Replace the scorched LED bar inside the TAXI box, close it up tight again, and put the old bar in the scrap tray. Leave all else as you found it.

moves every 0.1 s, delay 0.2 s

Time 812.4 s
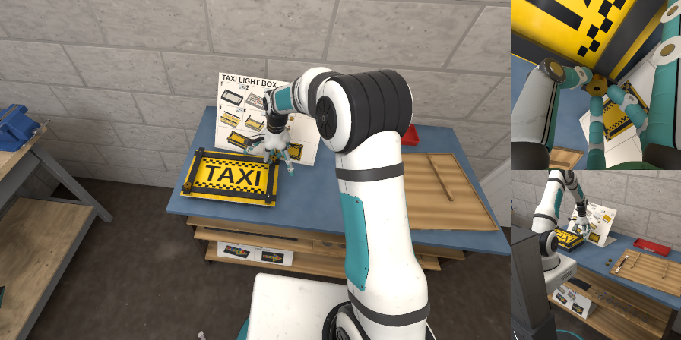C552 R517674400501600500537499593028t500479646i600468640m514517646r488518645l408470645e535552318 E508553

R501499499499451500500i508497493l485495490
R501499499500451500500i507498494m500501501l486496490
R501498499500450500500r499500500
R501498499500450500500m500501500l495499496
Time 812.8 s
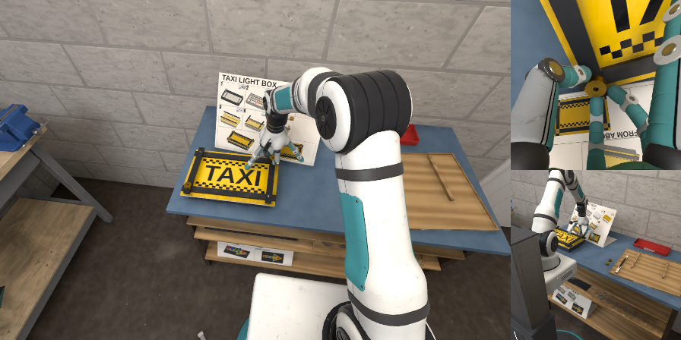C552 R517674400500600500465500594030t500477646i603466638m514518646r487519646l396466637e535552319 E508553

R501499499500454500500l496499496
R501499499500471500500i505498496
hold
hold
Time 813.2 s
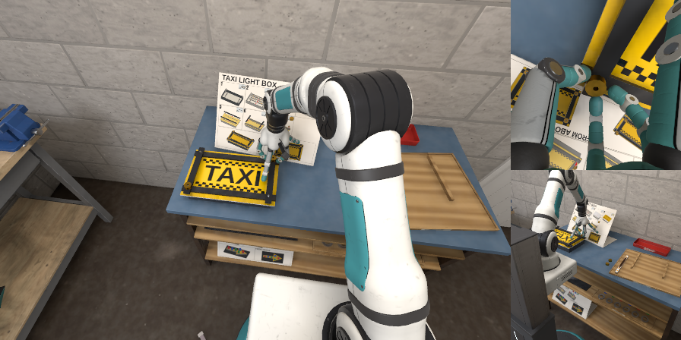C552 R517674400500600500414500551030t500477647i605466637m514519646r487519646l389464631e535552319 E508553

Ri504499496l499499499
Rt500502500i504499496m499499500r501499500
Rt500505500i504499496m497496500r502496500
R500499498500501500500t500505500
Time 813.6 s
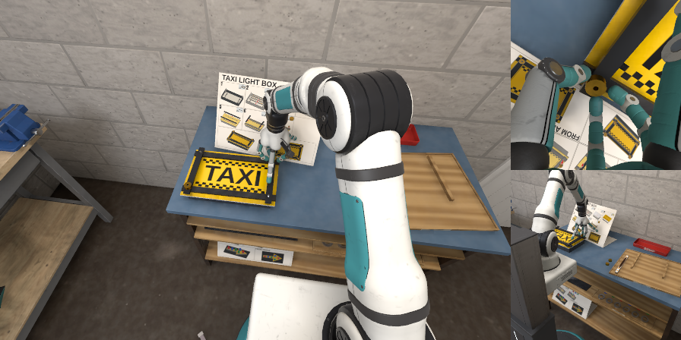C552 R517674400500600500412500548030t500477647i608465633m514519646r487518646l387463629e535552319 E508553

R500499498500502500500t500505500m497496500r503496500
R501499499500504500500t500502499m499499499r501499499
R501499499500510500500t500507496i502499498m497496497r504495497l503501503
R501500499500518500500t500511493i498500501m495493495r506492494l506502505
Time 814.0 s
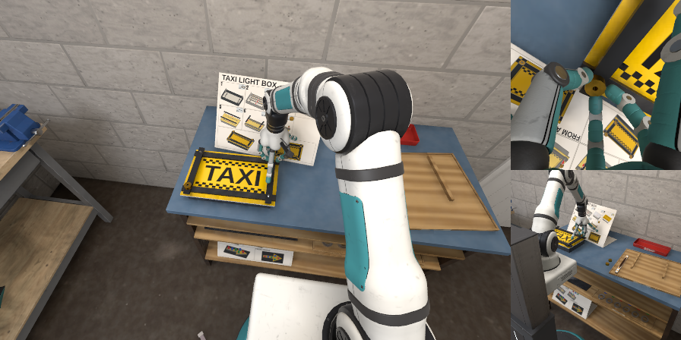C552 R516674400501600500414501551023t500481647i609465633m511516647r488516647l387463629e535552319 E508553

R500499499501532500500t500510494i495501504l506502505
R500499499501545500500t500511495i495502504m494493496r506491495l506502505
R500498499500550501500t500512494i497501503m493493495r506490495l506502505
R501498499500551501500t500514492i498501501m491492494r507488493l506502505
